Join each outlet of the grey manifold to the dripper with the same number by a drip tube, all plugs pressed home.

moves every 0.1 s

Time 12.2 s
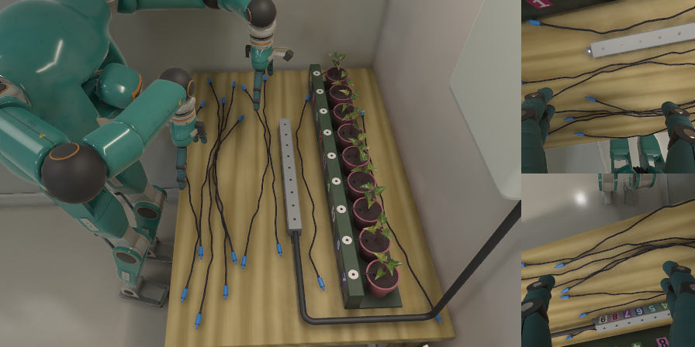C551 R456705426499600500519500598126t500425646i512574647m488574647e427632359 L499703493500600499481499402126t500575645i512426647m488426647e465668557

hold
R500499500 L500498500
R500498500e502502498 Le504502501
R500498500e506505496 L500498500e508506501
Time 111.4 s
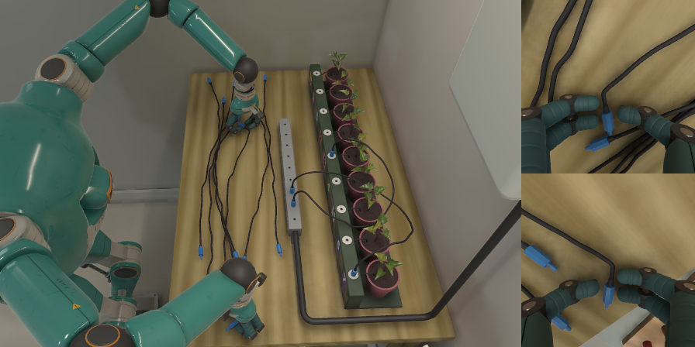C551 R485752344494600499576504435018t500482629i512517630m488517631e446654296 L485751499495600502417496444018t500518630i512483630m488483630e429655525

R500506500 L500505500
Ri500500501 Lm500500501
Li500500502
Ri500500502 L499504500500501501500
hold
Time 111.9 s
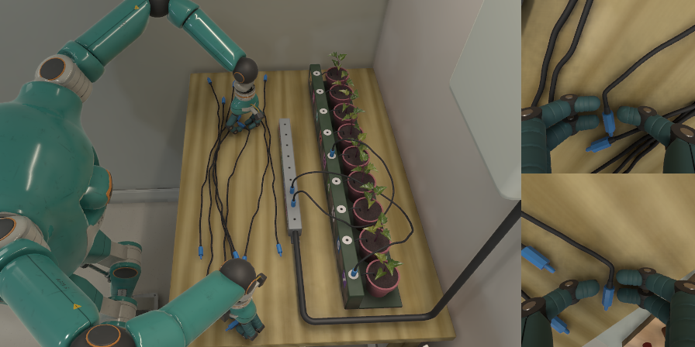C551 R485752344495600499576503435017t500482629i512517629m488517630e446655296 L485751499495600502417497444017t500518629i512484629m488483630e429655525

Ri500501502m500500501 Lm500500501
Rt500504500i500497502m500497501 Lt500496500i500503502m500504501
Rt500505500i500496501m500496500
Rm500495500 Lt500496500i500504501m500505500
Rt500504500i500496501m500495500 Lt500496500i500504501m500505500
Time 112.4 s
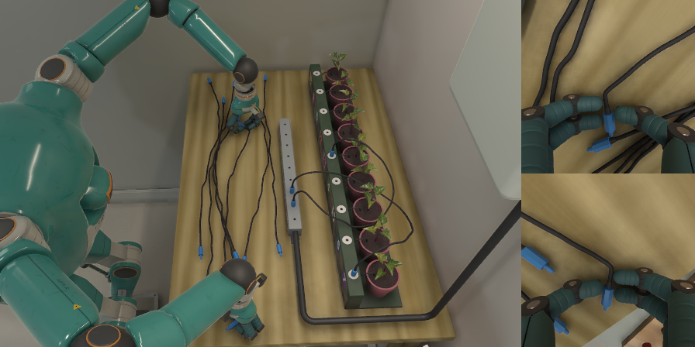C551 R485752344495600499576503435010t500486629i512514629m488513630e446655296 L485751499495600502417497444011t500514629i512486629m488487630e429655525

Ri500496501 Li500504501
Rt500501499i500499500m500498499 Lt500499499i500501501m500501500
Rt500508495i500494497m500493496 Lt500492495i500506497m500507496
Rt500514490i500489494m500488493 Lt500487491i500511495m500512494
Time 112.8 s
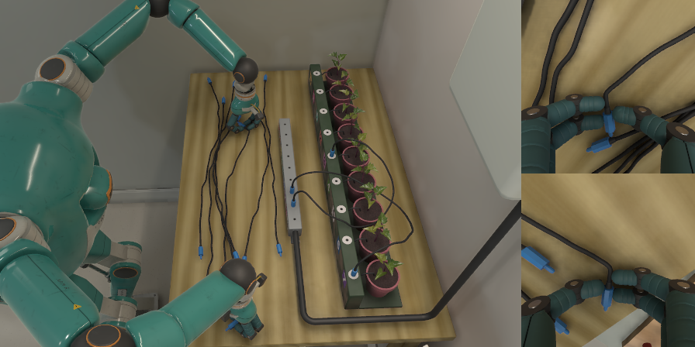C551 R485752344495600499576503435007t500488629i512512629m488511630e446655296 L485751499495600502417497444007t500513629i512489629m488489630e429655525

Rt500514491i500489495m500488494 L498503500t500486491i500511495m500512494
R499497500 L498499500
R499492500t500511493 L499494500t500488493
R500487500t500510494i500493496m500489495 L500487500t500489493i500508496m500511495
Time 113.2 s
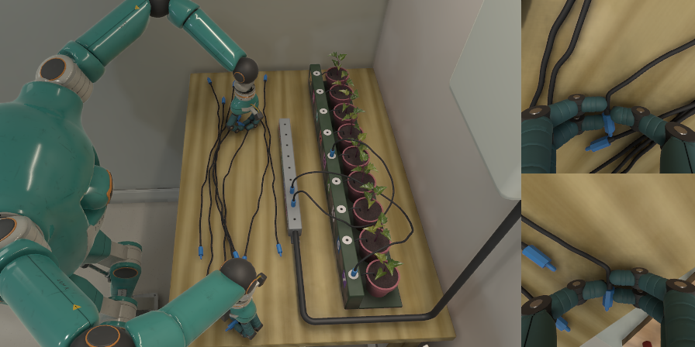C551 R485751344494600499576504435003t500490628i512509629m488511630e445655296 L484751499494600502417496444004t500511628i512491629m488490630e429654525

R500483500t500506497i500495498m500492497 L500482499t500490494i500508497
R500478500t500503499i500498500m500495498 L500478499t500490495i500507497m500510496
R499475500m500495498e493488498 L500475500t500491495m500509496
R499483500 L500483500t500492495i500506497m500508496
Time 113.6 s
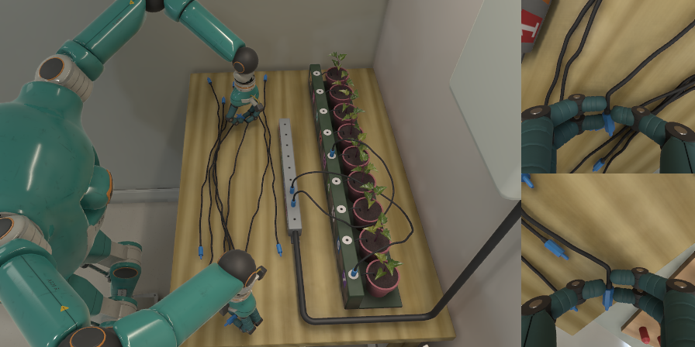C551 R485742344494600499576504435005t500489629i512510630m488512631e443651295 L485741499494600502417496444004t500511629i512491630m488490630e426651526

Rt500503498i500498499m500495498 Lt500493496i500505498m500508497
Lm500507497
Rm500496498 Lt500494497i500504498
Lm500506497
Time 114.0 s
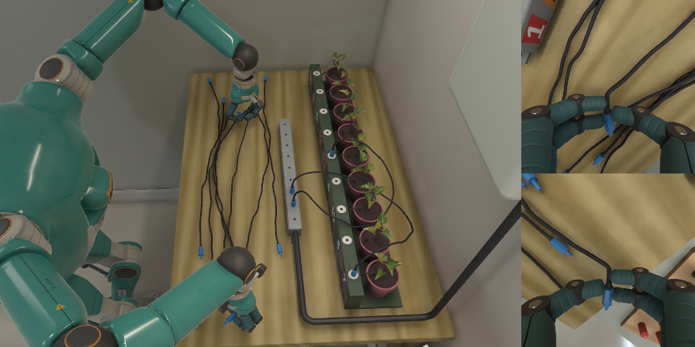C551 R485740344494600499576504435005t500488629i512510630m488511631e442650294 L485740498494600502417496444004t500512629i512490630m488489631e426651526

R501499500500498500500 L500499501500502500500t500495497
R503495499500493500500 L502495502500506500500i500503498
R504491498500487500500 L505491502500512500500t500495498m500505498
R506487497500481500500 L506487503500517500500
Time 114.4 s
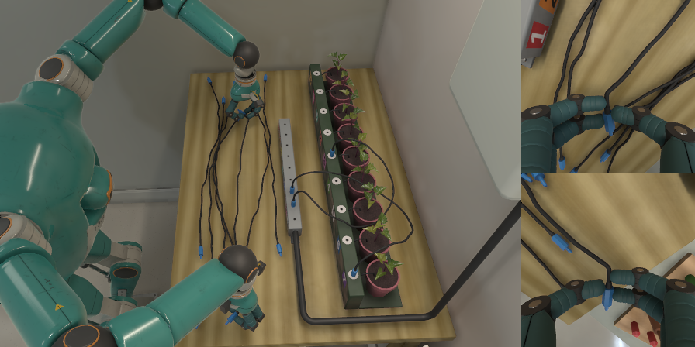C551 R485739343494600499580504441006t500488629i512510630m488511631e442650294 L485738499494600502413496450005t500512629i512490630m488489631e426650526

R508484497500477500500 L507484503500521500500
R508482497499475500500 L509482504500523500500t500495497e500493497
R508481497499474500500 L509482503500524500500
R509481497500474500500 L509482503500525500500
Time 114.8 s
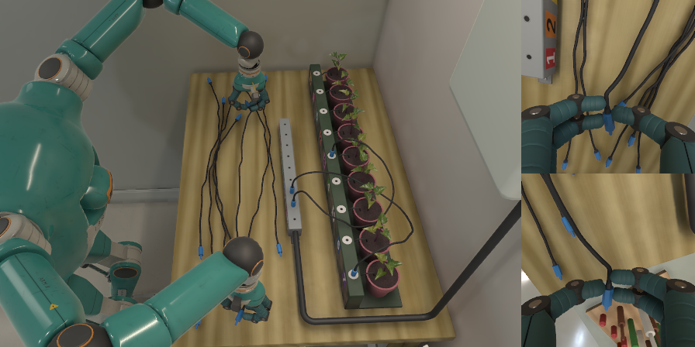C551 R489730342495600496597504477006t500488629i512510630m488511631e441648294 L489730501495600504401496485005t500512630i512490630m488489631e426648525

R509482498500474500500 L509483502500525500500
R509482498500474500500e500494503 L510482502501524500500
R509484499500476500500e500492504 L509483502501522500500
R508486499500479500500e500496502 L507486502500519500500
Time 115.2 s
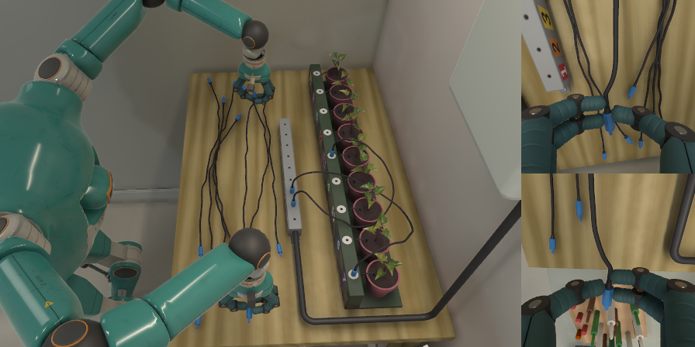C551 R493723341497600495599504511006t500488629i512510630m488511631e441646295 L493723501497600505402496517005t500512630i512489630m488489631e426647524

R505490499499484500500 L505490501500514500500
R503495500 L503494500500507500500
R501498500500498500500
hold
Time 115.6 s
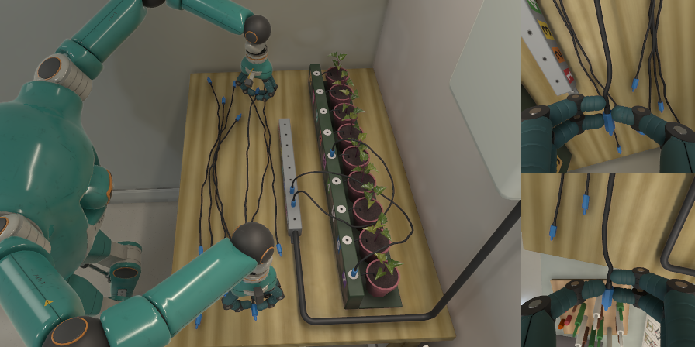C551 R495720341498600494595504530006t500488629i512511630m488511631e441646296 L495719502498600506406496533005t500512630i512489630m488489631e427647523

hold
hold
hold
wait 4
R503496500503504501500 L502496501499496500500
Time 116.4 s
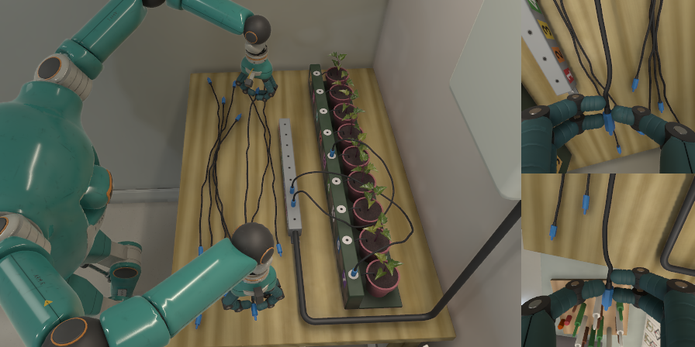C551 R495720341498600495595504530006t500488629i512511630m488511631e441646296 L495719502498600506406496533005t500512630i512489630m488489631e427647523

R506490500505509501500 L505491501497490500500
R510484499508513502500 L509485500496484500500
R513480500510515503500 L511481499495480501500
R514478501512518503500 L512478499493478501500e506494492
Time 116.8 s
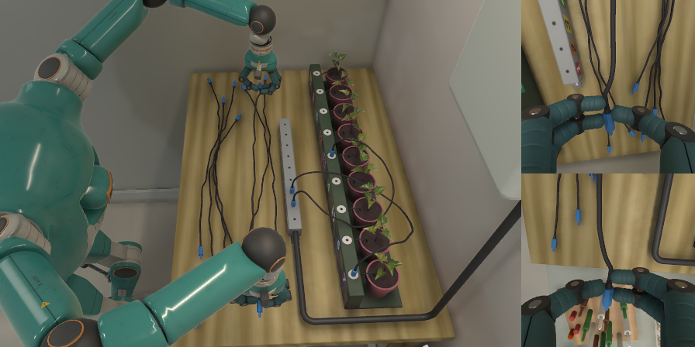C551 R499713341495600507599504512006t500488629i512511630m488511631e441646295 L498713502497600499401497512005t500512630i512489630m488489631e428646522

R515476502514519503500 L513477498493476500500
R515475503514520503500 L513476497493475499500
R515475504514520503500 L514476495492475499500
R515475505515519502500 L514476495491476499500
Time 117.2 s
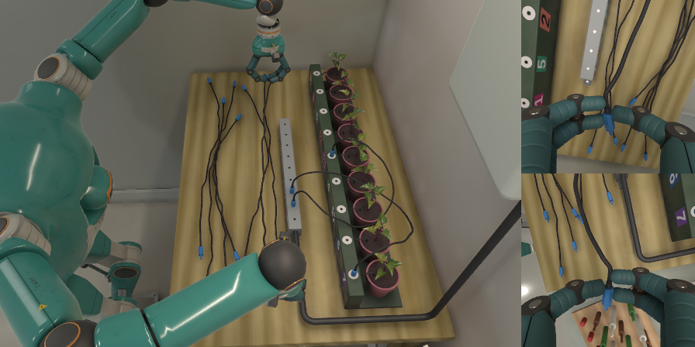C551 R505704343495596526599508487006t500488629i512511630m488511631e440646295 L503704500499599488402497479005t500512630i512489630m488489631e430644519

R516475507516519502500e497499498 L514477493491476498500
R516475508516518502500e497497499 L514476491490476497500
R516474509516518502500 L514477489490477497500
R516475511517518501500 L515477487489477496500
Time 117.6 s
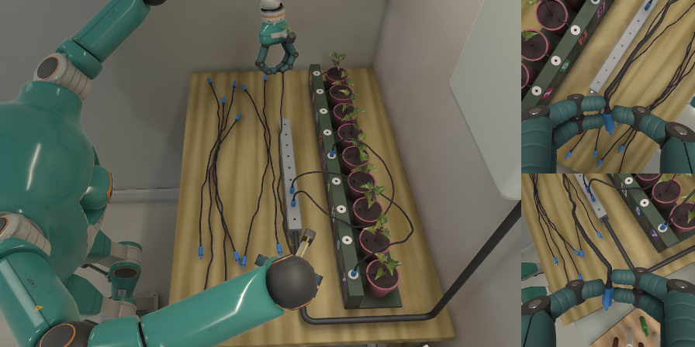C551 R512692346503587548591518463006t500488629i512511630m488511631e439645294 L509693496509596475416494446005t500512630i512489630m488489631e430642518

R516477512518518501500 L515478484488477495500e494493502
R517477514519517501500 L514478482487478494500e491493504
R518477516520517500500 L513479480485480493500e489495507
R520480519520516500500m500495498 L512482477484481492500
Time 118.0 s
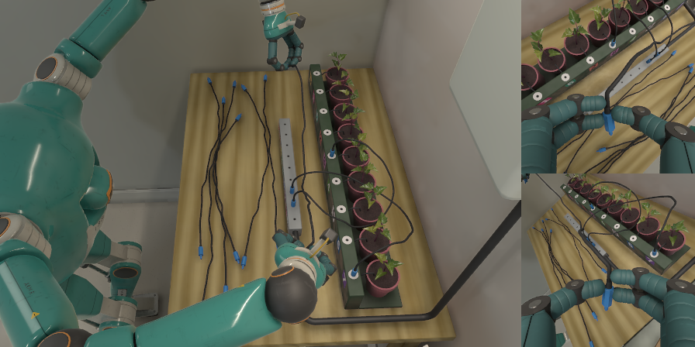C551 R521680354520569570576534445006t500488629i512511630m488511631e438647292 L517683487529588462440485421005t500512630i512489630m488489631e426640520

R521482521521515499500 L512483473483483491500
R521488522520514499500t500504498 L510490470482486489500
R523491523519514498500t500505498i500496499 L509494468480488487500
R524498525518513497500t500506497i500496498m500494497 L506501467479491486500
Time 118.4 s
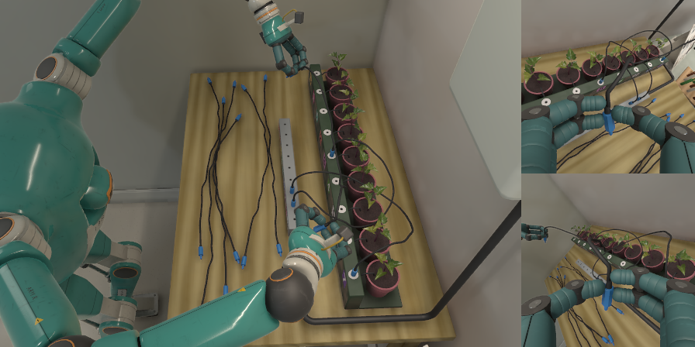C551 R530674362535548580565548442006t500488629i512511630m488511631e439650291 L522677476549572451455473415005t500512630i512489630m488489631e420641525

R525506525515512496500i500495498 L504508465480494485500
R526516526511513493500t500507496i500495497m500493496 L501519463481497483500
R526525526506514491500 L499529462483499481500
R524535524499516489500t500506497m500493497 L497540465488499481500
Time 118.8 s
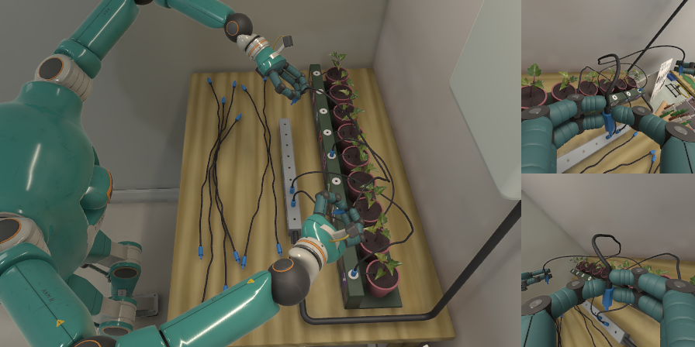C551 R543680375557528578557554439004t500489629i512510630m488511631e445658294 L523684457568538437452458423005t500512630i512489630m488489631e419651531

R520541521493517486500i500496498 L495546468494499481500
R515542517488517485500m500494497 L495546474501498482500
R511539514486517485500e518492526 L496544479506497484500
R507535511485516485500t500505497i500497498m500494497 L496542482509495485500
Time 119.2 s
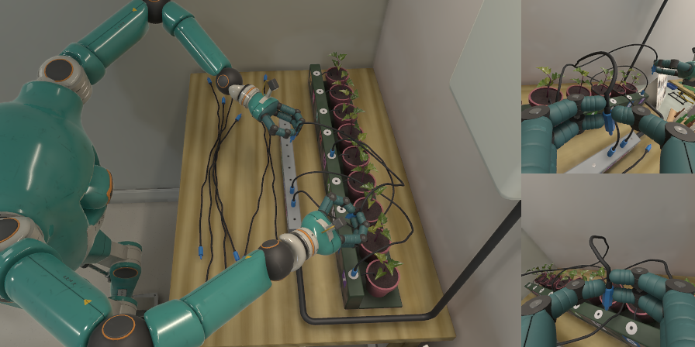C551 R551697382579523557549531419005t500489629i512510630m488511631e452658303 L521704445576519438444472422005t500512630i512489630m488489631e426664529

R505536508484516485500 L497541486512493485500
R504532507485515485500t500505498 L498537489513493486500
R502530506486514487500 L499534491513493488500
R501525505488512489500t500503498i500498499m500495498 L500529493512493489500
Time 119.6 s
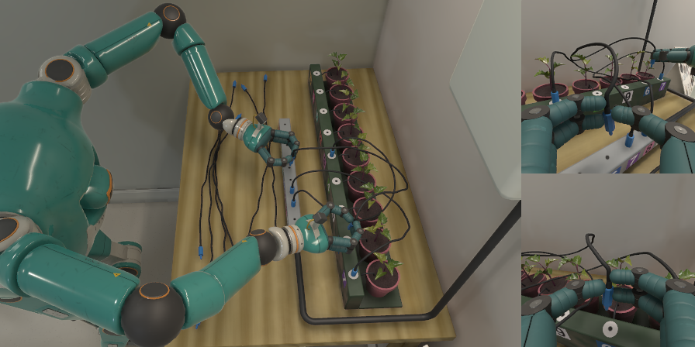C551 R552710385592517536535505407005t500488629i512510630m488511631e460661316 L520719441584512448448495415005t500512630i512489630m488489631e436671521

R501519504490509490500t500502499i500499500m500497499 L500523494511494490500
R501514503492507492500 L500517496508495493500
R500510502495505495500i500499499 L499511497506496496500
R499505501 L499506498503498498500
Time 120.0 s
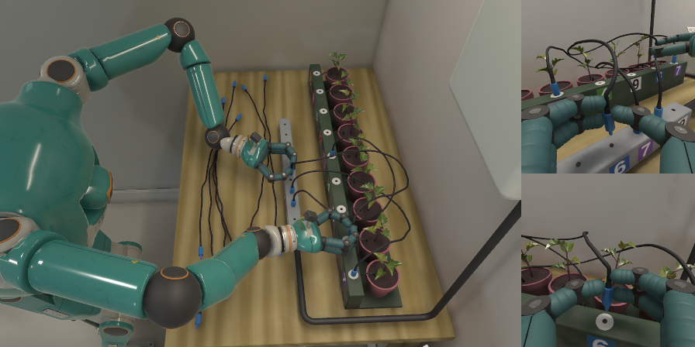C551 R553719386597508521522486403006t500488630i512510631m488511631e464667324 L520728438590508457457515411005t500512630i512489630m488489631e441677516

R500501500499501499500
hold
hold
Rt500503498i500498499m500496498
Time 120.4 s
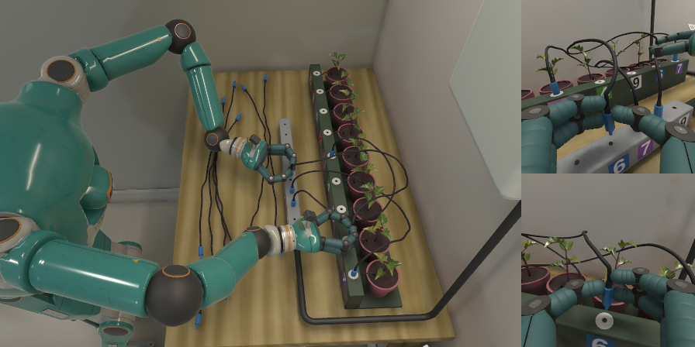C551 R553719386598507520521485403006t500488630i512511630m488511631e465668325 L520729438590508458457516411005t500512630i512489630m488489631e442678515

R499501500 L500500501
R498504500501500500500 L501504502
R498508500502500499500 L501508502500500501500
R499509500 L500509500
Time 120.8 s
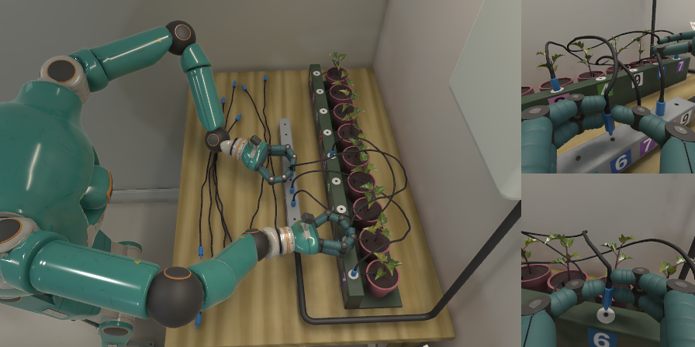C551 R552721386598506520521486403006t500488629i512511630m488511631e465669325 L520730439590508458457515411005t500512630i512489630m488489631e442679515

R500507500 L500508499
R501506501 L501506499
R502505501t500505498i500497499m500495498 L502504500t500493495i500506497m500507496
R503504500t500507496i500495497m500493496 L502504499t500487492i500510495m500512494
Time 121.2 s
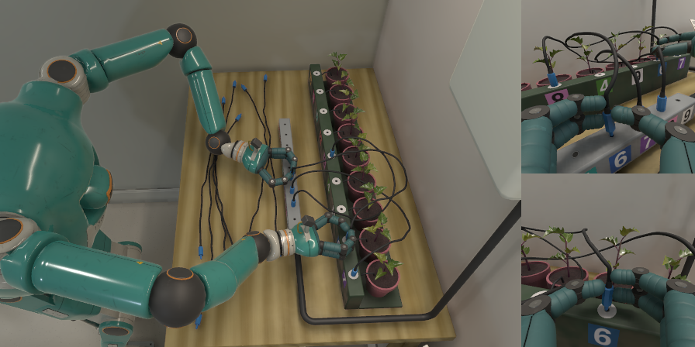C551 R553723386598506520521487403006t500488629i512511631m488511631e465672326 L521733438590508458457515411005t500512629i512490630m488490631e442680515

R502504500t500508495i500494497m500492496 L501506499t500484489i500513492m500515491
R500508500 L500509500
R498510500t500509495i500493496m500491496 L499511501i500513492
Rt500511494i500491495m500489494 L499510501
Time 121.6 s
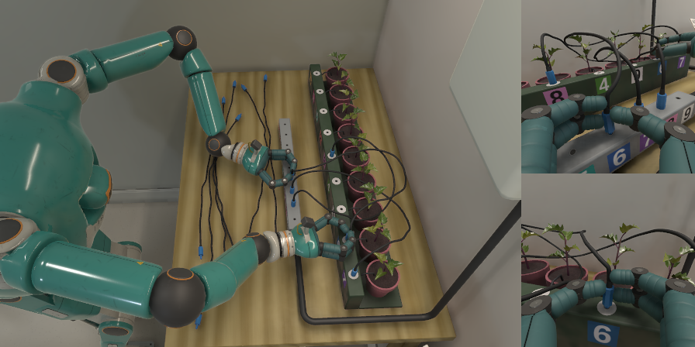C551 R552725386598505520521487403004t500489629i512510630m488511631e465673326 L521734438590507458457516411003t500510628i512491630m488490631e442682514

R500507500t500512492i500490494m500488493
Rt500513491i500489493m500486492
R500507500t500515490i500488492m500485491
hold
